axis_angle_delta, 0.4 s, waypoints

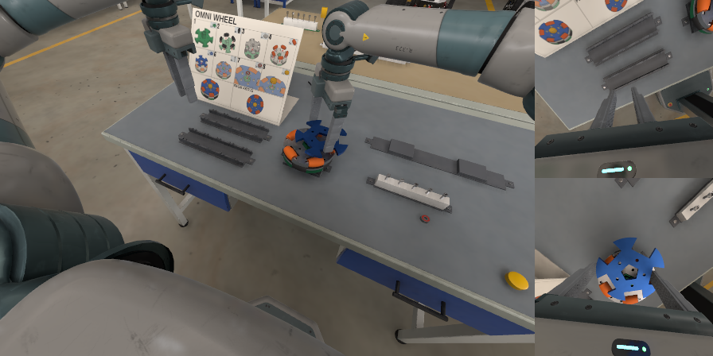R 620 117 105, 0 -1 -100, -80 -60 0, 121. L 510 475 183, 0 0 -100, -30 -95 0, 35. Base. Camera 122 36 524, 54 27 -80, 45 -89 0

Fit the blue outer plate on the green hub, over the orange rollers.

right position: -1.8 2.4 -0.6; rotation: 0.95 0.30 -0.07 0.1; gripper: 11.1
left position: 0.0 0.0 0.0
base: 0.0 0.0 0.0
